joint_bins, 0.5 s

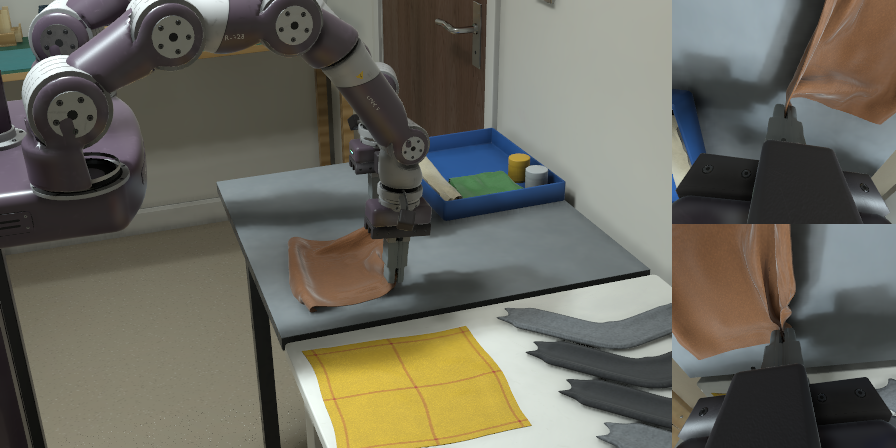R joints -7 60 20 67 0 38 -83, 515 -134 34, -9 -1 -100, 100 -1 -9, 4. L joints -14 61 20 56 1 44 -77, 551 69 60, -3 0 -100, -100 0 3, 2. Torso joints 772. Base. Camera 127 -1410 766, 20 88 -43, 97 -25 -5

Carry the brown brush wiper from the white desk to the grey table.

129 150 116 104 128 142 127 5 130 170 106 88 128 148 126 6 128 128 128 128
